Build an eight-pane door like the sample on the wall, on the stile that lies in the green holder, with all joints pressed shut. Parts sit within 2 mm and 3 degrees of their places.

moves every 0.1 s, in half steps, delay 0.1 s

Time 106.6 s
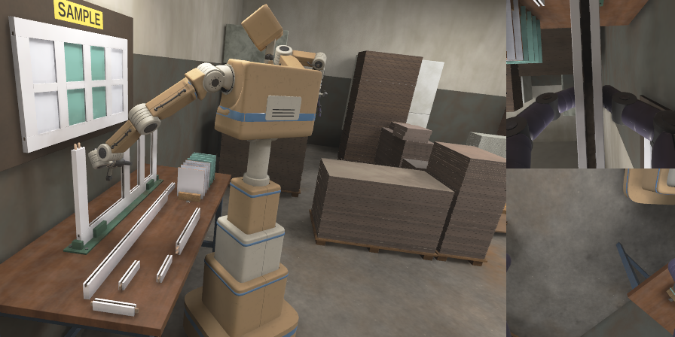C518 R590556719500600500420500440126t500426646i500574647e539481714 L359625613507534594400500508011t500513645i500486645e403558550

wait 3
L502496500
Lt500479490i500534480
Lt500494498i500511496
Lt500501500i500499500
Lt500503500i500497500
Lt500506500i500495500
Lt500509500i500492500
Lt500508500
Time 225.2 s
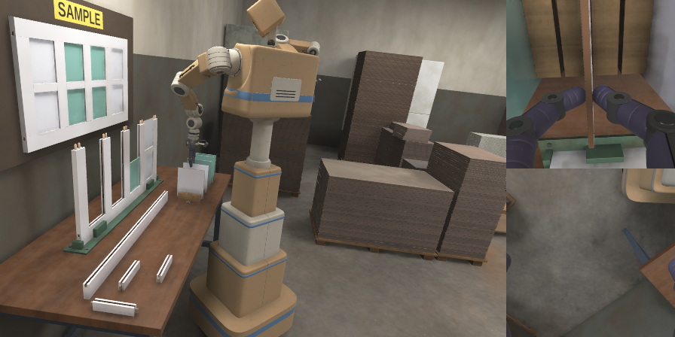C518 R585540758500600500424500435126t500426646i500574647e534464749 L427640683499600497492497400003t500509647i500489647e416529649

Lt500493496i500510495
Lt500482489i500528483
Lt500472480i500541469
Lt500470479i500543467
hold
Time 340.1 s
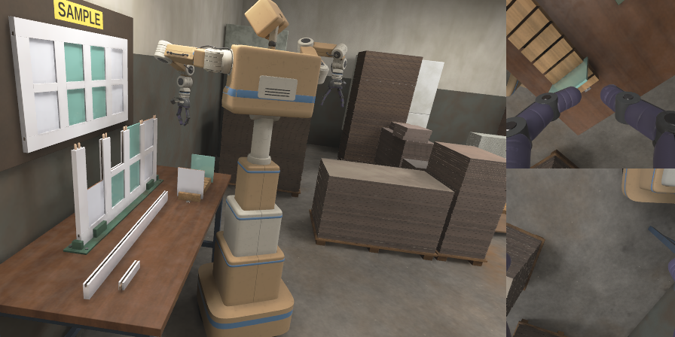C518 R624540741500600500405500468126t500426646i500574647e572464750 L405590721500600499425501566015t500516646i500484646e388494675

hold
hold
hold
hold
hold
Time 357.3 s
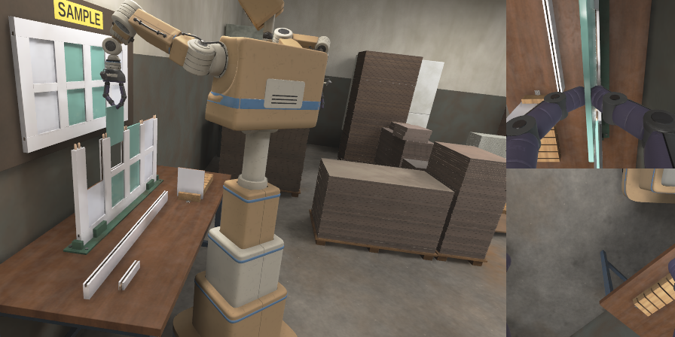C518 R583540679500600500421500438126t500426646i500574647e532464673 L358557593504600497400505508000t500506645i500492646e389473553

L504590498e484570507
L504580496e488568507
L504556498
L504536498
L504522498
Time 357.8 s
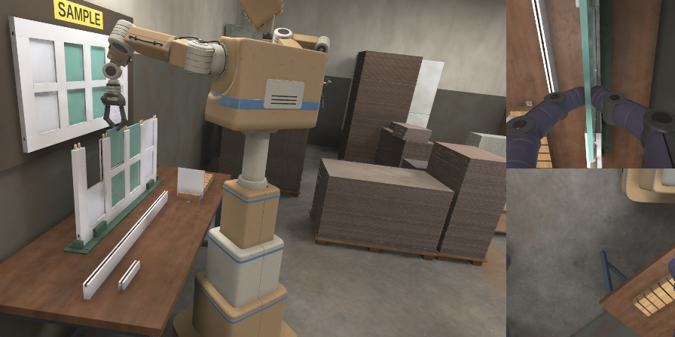C518 R583540679500600500421500438126t500426646i500574647e532464672 L358580593505600497400505508000t500506645i500492646e385488553

L502514498
L502510498
L502508498
L504508498
hold
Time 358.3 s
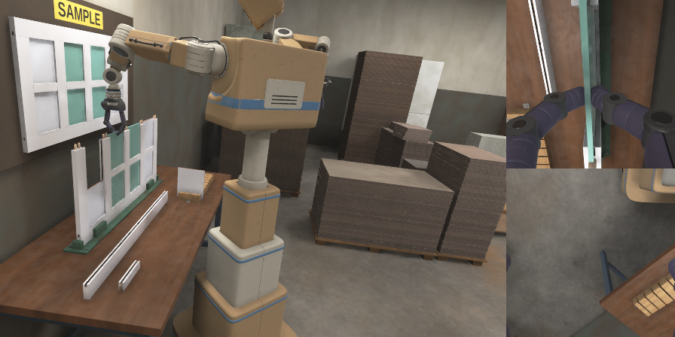C518 R583540679500600500421500438126t500426646i500574647e532464672 L358584593504600498400504508000t500506645i500492646e385491554

L502508498t500472483i500544464
hold
L502498498
L502498498
hold
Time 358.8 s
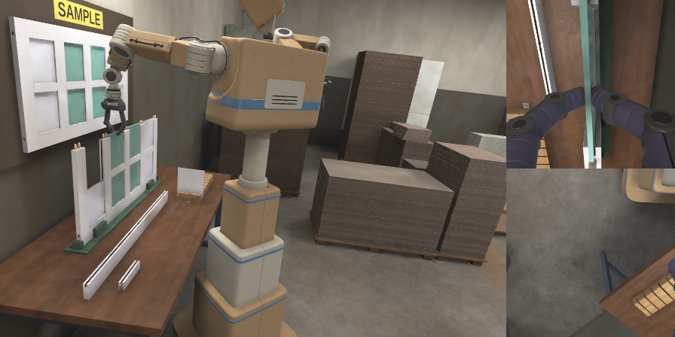C518 R583540679500600500421500438126t500426646i500574647e531464672 L358584593504600498400504508000t500506645i500492646e385491554

hold
hold
L502496498
L502496498
hold
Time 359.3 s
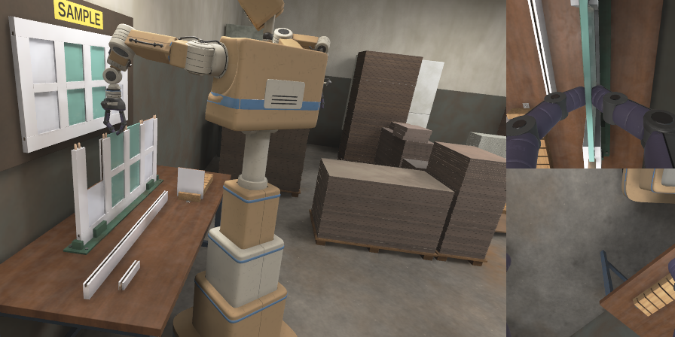C518 R583540679500600500421500438126t500426646i500574647e532464672 L358584593504600498400505508000t500506645i500492646e385491554

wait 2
Lt500483491i500528483
Lt500498499i500503499
Lt500502500i500498500
Lt500504500i500497500
Lt500508500i500494500
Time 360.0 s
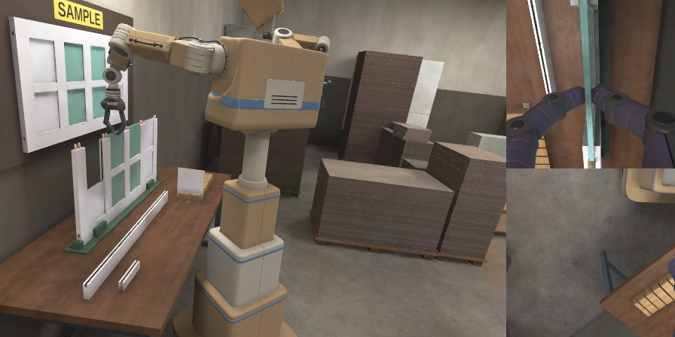C518 R583540679500600500421500438126t500426646i500574647e532464672 L358583593504600498400504508003t500508646i500489647e385491554

Lt500509500i500493500
Lt500506500i500496500
Lt500502500
L504494496
L504488496
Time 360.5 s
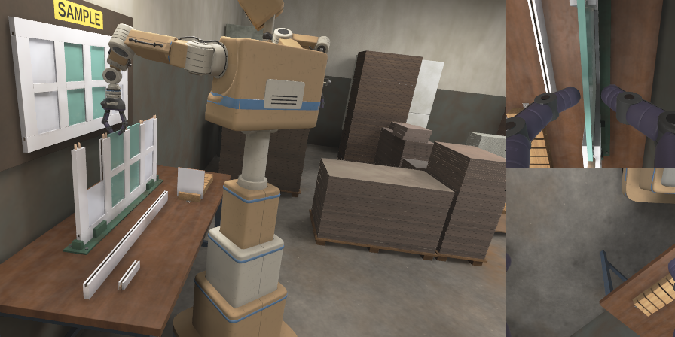C518 R583540679500600500421500438126t500426646i500574647e532464672 L358584593504600498400505508017t500517646i500484646e385491554

L508474495
L512452495
L530446492t500506500i500494500
L557460486
L585482480
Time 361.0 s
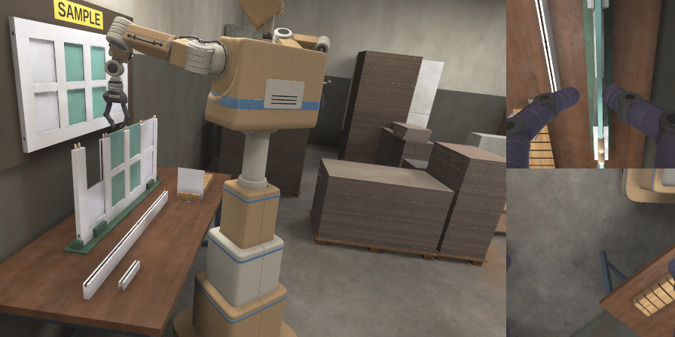C518 R583540679500600500421500438126t500426646i500574647e532464672 L362575592504600498400504508021t500520646i500482646e384486550

L607498475t500502500
L620506472
L626512469e497504480
L628522465500500498500
L621538458
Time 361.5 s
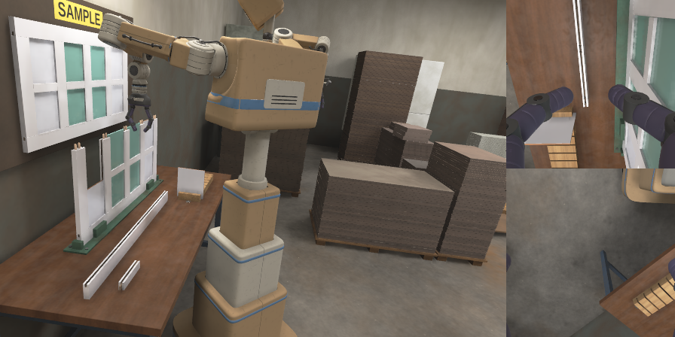C518 R583540679500600500421500438126t500426646i500574647e532464672 L390576586503600498400503508028t500523646i500478646e382485539

L607556449
L582570444
L560574444
L537568451
L521562456
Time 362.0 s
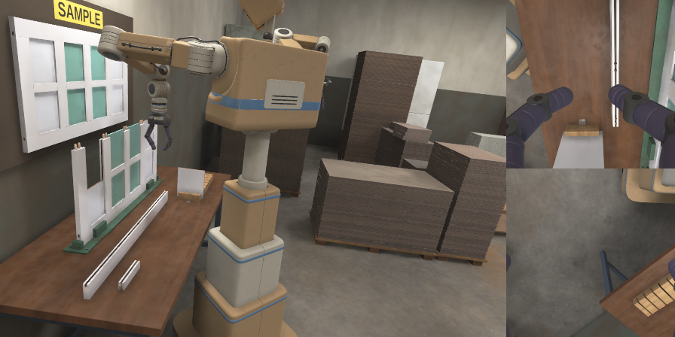C518 R583540679500600500421500438126t500426646i500574647e531464672 L411592573504600498400504508029t500523646i500478646e381494538

L513564453e499542478
L512572439e501552462
L511580423502500502500e504562436
L508584407e512564417
L505582399e519556400
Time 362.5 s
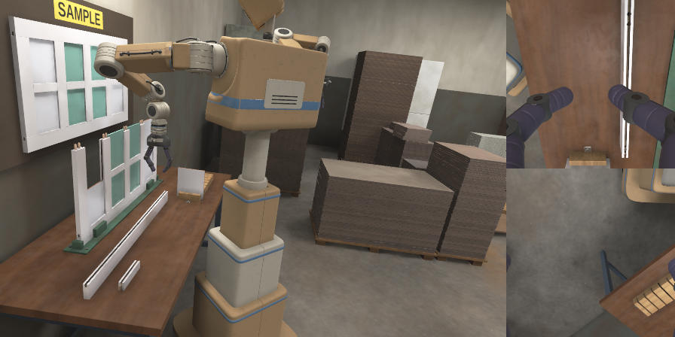C518 R583540679500600500421500438126t500426646i500574647e532464672 L414611558504600498400504508029t500523646i500478646e381508530

L503580396
L501574394502500502500
L499572390e530518414
L499564392502500502500e531514424
L499562390e528514442
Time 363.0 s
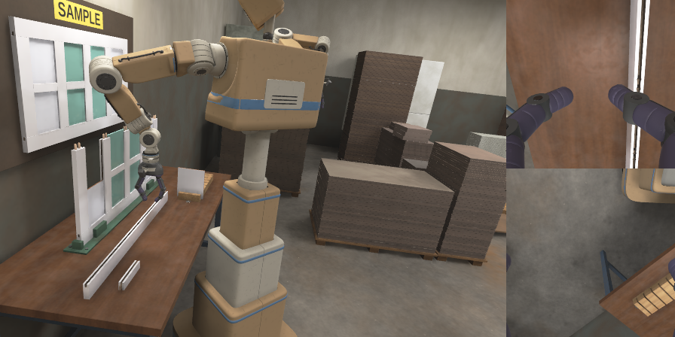C518 R583540679500600500421500438126t500426646i500574647e531464672 L414632531503600498400503508029t500523646i500478646e387518507

L498564388504500504500
L498564388
L499562390e527536478
L499560396502500502500
L500552406
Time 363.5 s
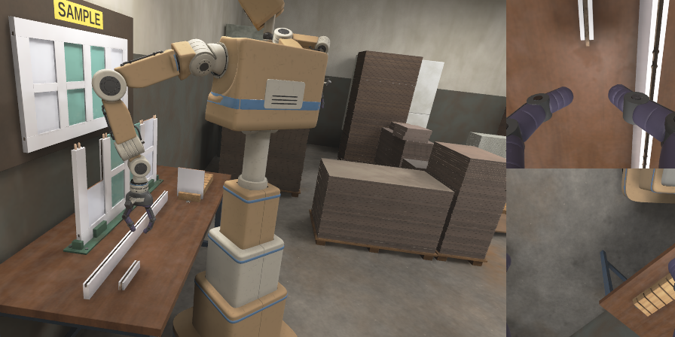C518 R583540679500600500421500438126t500426646i500574647e531464672 L414649502501600499400502508029t500523646i500478646e393524497

L501540428e529538486
L503526450e523528488
L502514470500500502500
hold
hold
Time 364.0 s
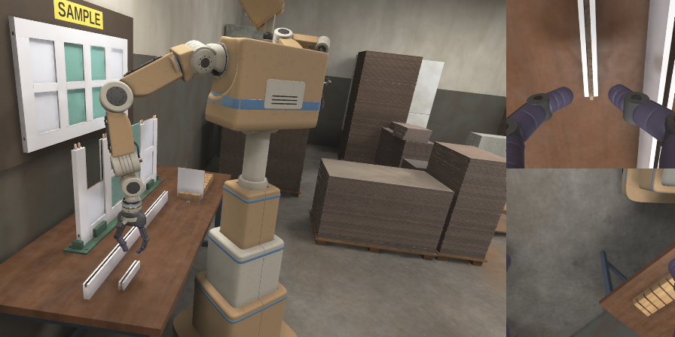C518 R583540679500600500421500438126t500426646i500574647e531464672 L413658488501600500400501508029t500523646i500478646e400533494

hold
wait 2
L500498500
L500498502
hold
hold
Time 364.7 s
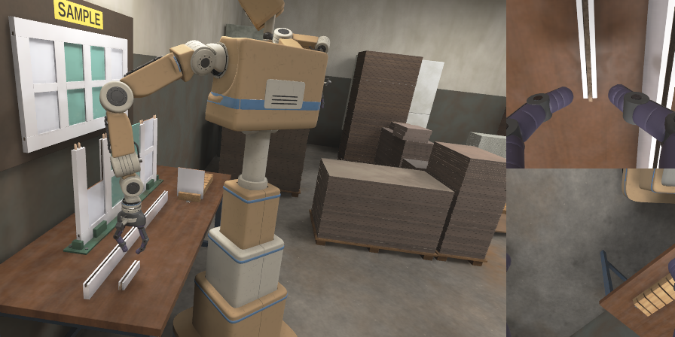C518 R583540679500600500421500438126t500426646i500574647e531464672 L413658488500600500400500508029t500523646i500478646e400533494

hold
L504508500
L504524500
L506548502
L506564502500498502500
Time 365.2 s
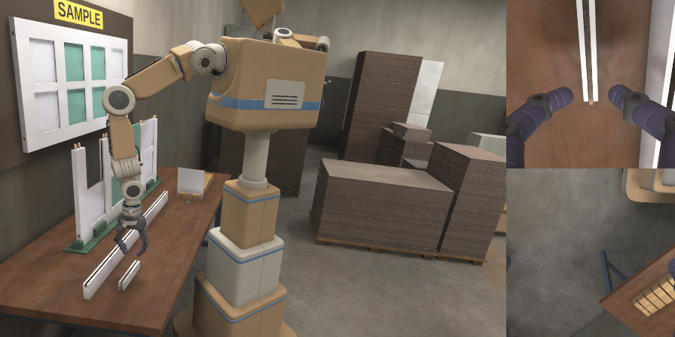C518 R583540679500600500421500438126t500426646i500574647e531464672 L413662488500600500400500508029t500523646i500478646e401536495

L504568500
L502558498
L502542500
L504526500
L502512500
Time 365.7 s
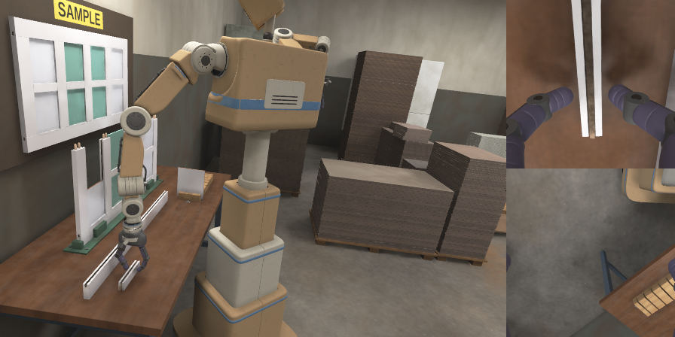C518 R583540679500600500421500438126t500426646i500574647e531464672 L414677488500600500400500508029t500523646i500478646e412551500

hold
hold
L502498500t500495500i500505500
hold
Lt500495500
Lt500495500i500505500
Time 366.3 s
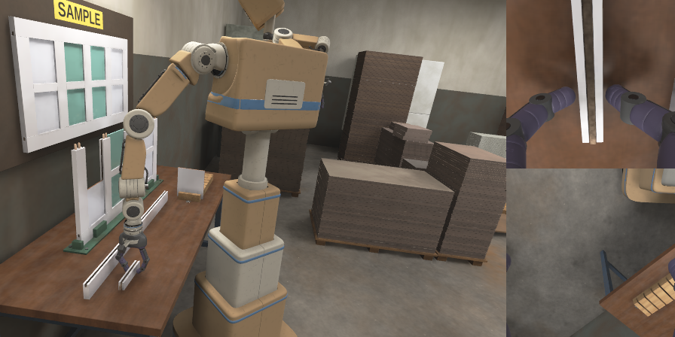C518 R583540679500600500421500438126t500426646i500574647e531464672 L414678488500600500400500508022t500519646i500481646e414553501

Lt500495500i500505500
Lt500495500
Lt500494498i500509497
Lt500482491i500527486
Lt500472483i500541473
